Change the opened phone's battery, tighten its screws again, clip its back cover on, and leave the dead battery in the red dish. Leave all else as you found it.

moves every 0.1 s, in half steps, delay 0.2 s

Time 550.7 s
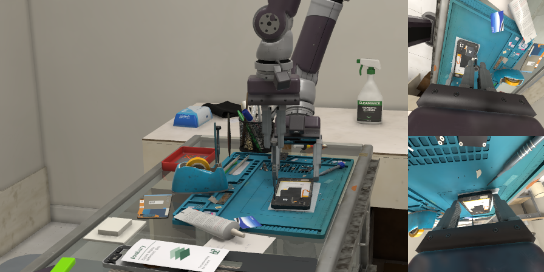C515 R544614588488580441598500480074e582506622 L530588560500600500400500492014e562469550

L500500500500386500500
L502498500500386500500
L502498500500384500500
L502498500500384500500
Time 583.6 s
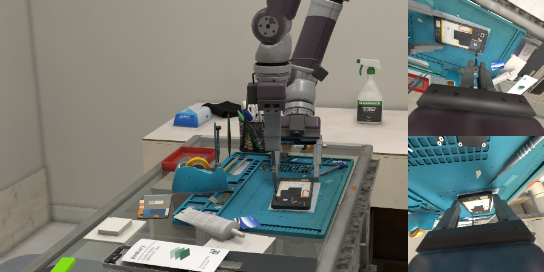C515 R544614587488580441598500480074e582506622 L530589560500600500482500402014e561471550

L502500500498520500500
L504500500500532500500
L504502500500544500500
L502500500500550500500
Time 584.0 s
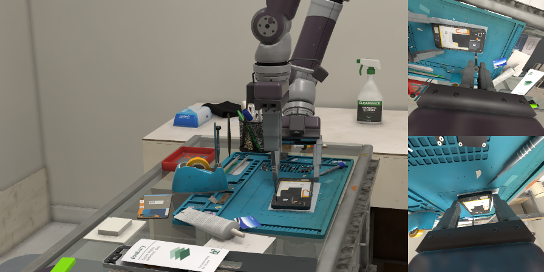C515 R544614588488580441598500480074e582506622 L530589560501600500466500406014e561471550

L502500500500550500500
L502502500500550500500
L502502498500552500500
L504500498500552502500
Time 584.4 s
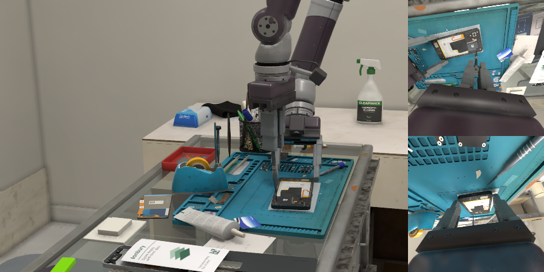C515 R544614587488580441598500480074e582506622 L530589560501600500435501424014e561471550

L504500500500550502500
L502502500498538500500
L502502500498526500500
L502500500500518500500
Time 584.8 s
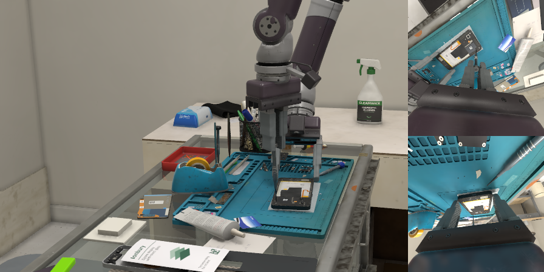C515 R544614587488580441598500480074e582506622 L530589560501600500413501451014e562471550

L502500500500516500500
L502502500500516500500
L502500500500520502500
L502500500500532502500
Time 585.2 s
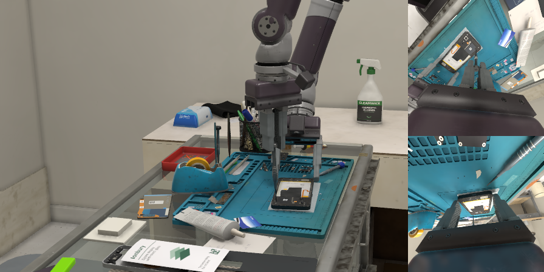C515 R544614587488580441598500480074e582506622 L530589560501600500407501463014e562471550

L502500500500542500500
L502500500500536500500
L502502500500524500500
L502500500500518500500
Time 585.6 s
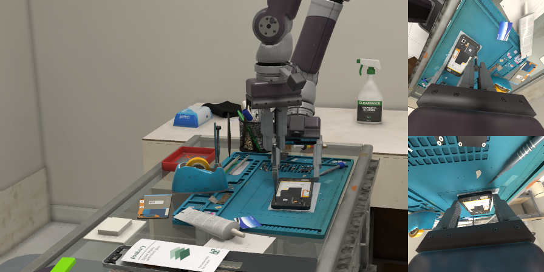C515 R544614587488580441598500480074e582506622 L530589560501600500401501487014e562471550

L502500500500516502500
L502500500500516502500
L500500500500516500500
L500502500500510500500
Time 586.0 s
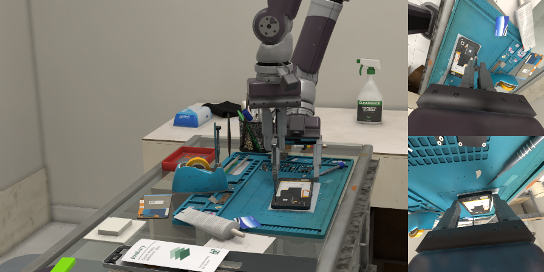C515 R544614587488580441598500480074e582506622 L531589560501600500400501500014e562471550

hold
hold
L502494500
L502490500500492502500
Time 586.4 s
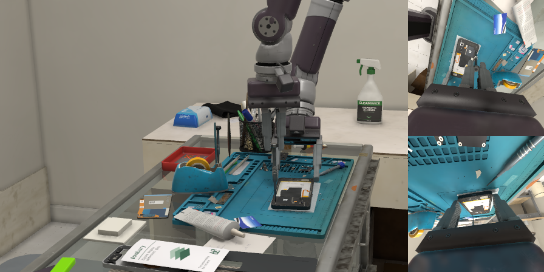C515 R544614587488580441598500480074e582506622 L530589560501600500400501505014e562471550

L500490500500458502500
L500494500500420500500
L500496502500398500500
L502498502500396500500
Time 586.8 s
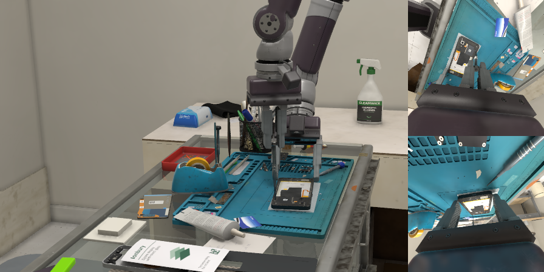C515 R544614587488580441598500480074e582506622 L530588560500600500403500476014e562470550

L502498502500396500500
L502498500500396500500
L500498500500394500500
L500498500500396500500
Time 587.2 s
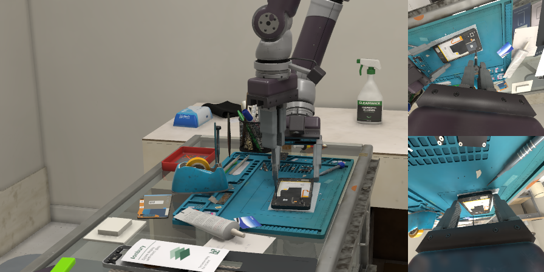C515 R544614587488580441598500480074e582506622 L530588560500600500447500415014e562470550

L502498500500396500500
L502498498500396500500
L502498498500396500500
L502498500500396500500
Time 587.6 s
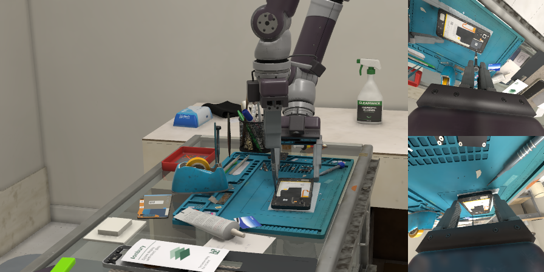C515 R544614587488580441598500480074e582506622 L530588560501600500520500402014e562470550

L502500500500396500500
L502500500500394502500
L504498498500394502500
L504496498500396500500
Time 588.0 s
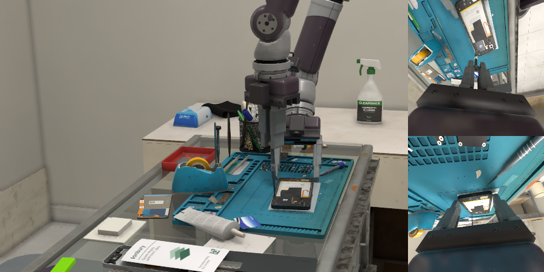C515 R544614587488580441598500480074e582506622 L530588560501600500582499443014e562470550

L504498498500396500500
L502498500500396500500
L504498500500396500500
L502498500498394500500
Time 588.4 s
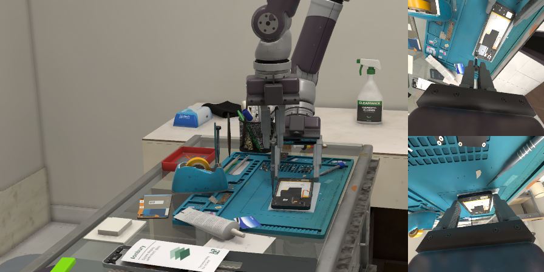C515 R544614587488580441598500480074e582506622 L530588560501600500599499514014e562470550

L504498500498394502500
L504498500500402502500
L504500500500438500500
L502500500500476500500
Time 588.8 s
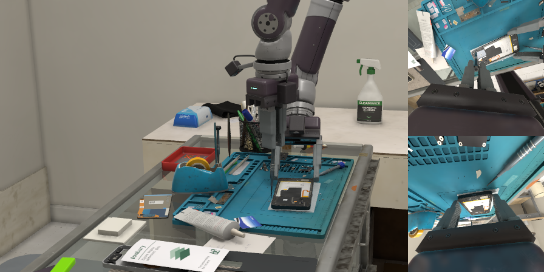C515 R544614587488580441598500480074e582506622 L530588559500600500563500578014e562470550

hold
L502500502500500500500
hold
hold
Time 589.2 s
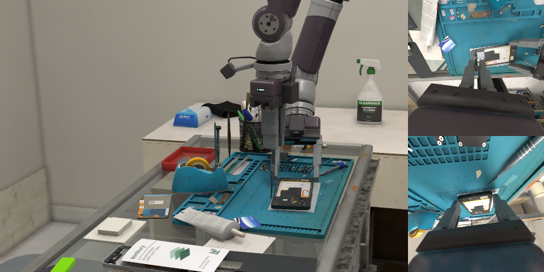C515 R544614587488580441598500480074e582506622 L530588560501600500554500584014e562470550

hold
L506498501
L508500501
L508502501
L504502502
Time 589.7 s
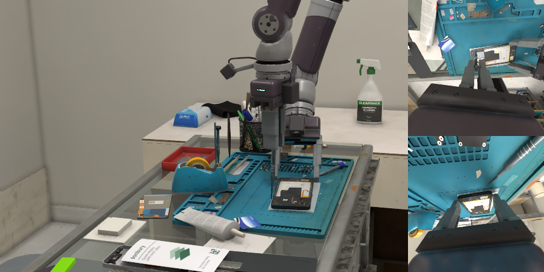C515 R544614587488580441598500480074e582506622 L531588560501600500554500584014e562470550

L502502502
hold
hold
hold
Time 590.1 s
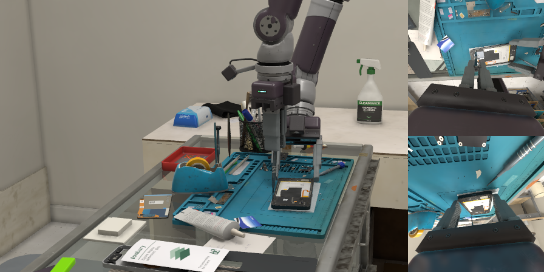C515 R544614587488580441598500480074e582506622 L531589560501600500554500584014e562470550

L502500500500506500500
L502500498500544500500
L502500498500588500500
L500500498500610500500
L500500500500616500500
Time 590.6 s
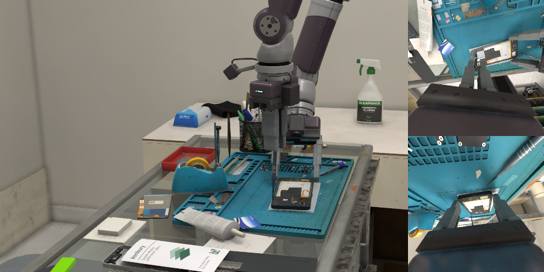C515 R544614587488580441598500480074e582506622 L531589560501600500577500563014e562470550

L500500500500614500500
L500500500500616500500
L500500500500616498500
L500500502500616498500
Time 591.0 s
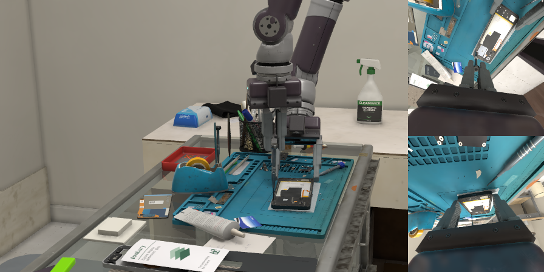C515 R544614587488580441598500480074e582506622 L530589559500600500599500485014e562471550

L500500502500614500500
L500500502500614500500
L502500502500614500500
L502500502500614500500
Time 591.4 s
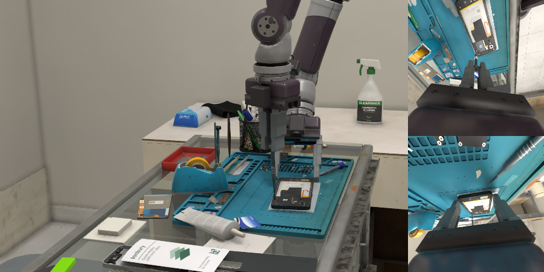C515 R544614587488580441598500480074e582506622 L530589560500600500555500417014e561471550

L502500502500614500500
L504500502500616500500
L504500502500616500500
L504500502498614500500
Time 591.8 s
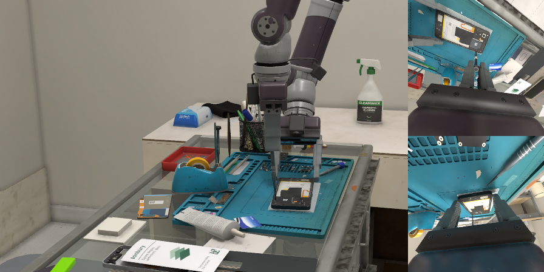C515 R544614587488580441598500480074e582506622 L530589560500600500475500403014e561471550

L504500502498614500500
L504500502500616500500
L504500500500616500500
L504500500500616500500
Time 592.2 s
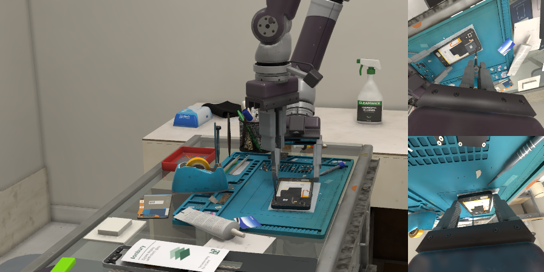C515 R544614587488580441598500480074e582506622 L530589561501600500412501453014e562471550

L504500500500616500500
L504500500500614500500
L504500500500614500500
L502500500500616500500
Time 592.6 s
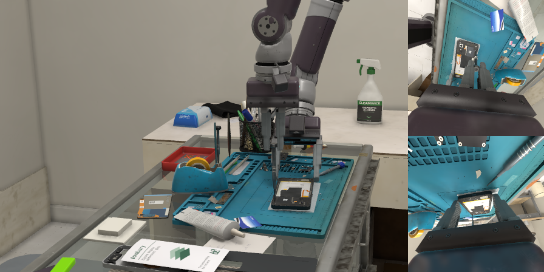C515 R544614587488580441598500480074e582506622 L530589560501600500406501534014e562471550

L502500500502614500500
L502498498502608500500
L504494498500570502500
L502490500500520502500
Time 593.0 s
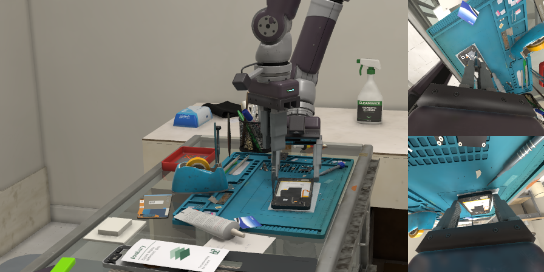C515 R544614587488580441598500480074e582506622 L531589560501600500460501592014e562471550

L502490502500458500500
L500494502500412500500
L500498502500390500500
L502498502500386500500
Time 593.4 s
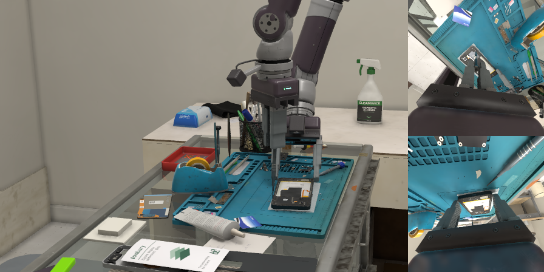C515 R544614587488580441598500480074e582506622 L531588560501600500443501582014e562470550

L502498500500384500500
L502498500498384500500
L500498500498384500500
L500498502500386500500
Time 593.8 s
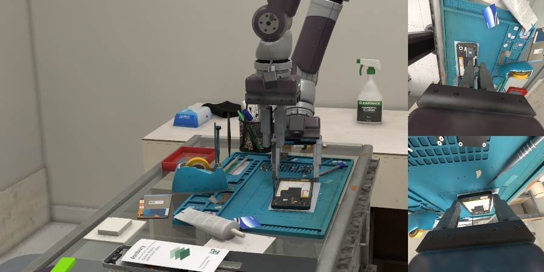C515 R544614587488580441598500480074e582506622 L530588560501600500401501513014e562470550

L502498500500386502500
L502498500500386500500
L502498498500386500500
L502498498500386500500
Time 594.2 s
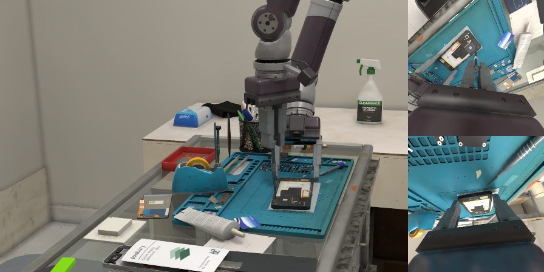C515 R544614587488580441598500480074e582506622 L530588560501600500424500435014e562470550

L502500498500384500500
L502498500500384500500
L502498500500384500500
L504498500500384500500
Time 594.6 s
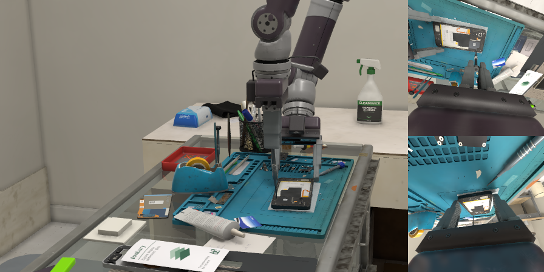C515 R544614587488580441598500480074e582506622 L530588560501600500496500400014e562470550

L504498498500386500500
L504498498500386502500
L504498498498384502500
L504498500500386500500
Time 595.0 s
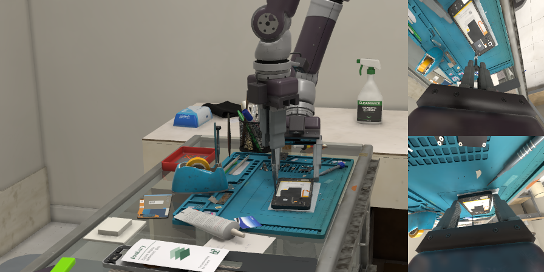C515 R544614587488580441598500480074e582506622 L530588560501600500572500430014e562470550

L502498502500386500500
L502498500500384500500
L504498500500384502500
L504498500500384502500
